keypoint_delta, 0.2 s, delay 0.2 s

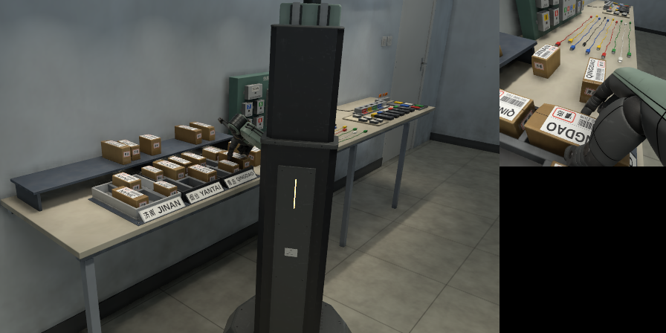R -50 658 1998, -35 89 30, 65 0 76, 34, tips 19 20 149, 19 92 150, 8 54 76, -13 51 68. Base. Camera 666, 1 34 94, 100 -3 0

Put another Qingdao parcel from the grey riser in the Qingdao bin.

R495515504516502509496502485t501511499i501490499m500500500r500500500 B500500500
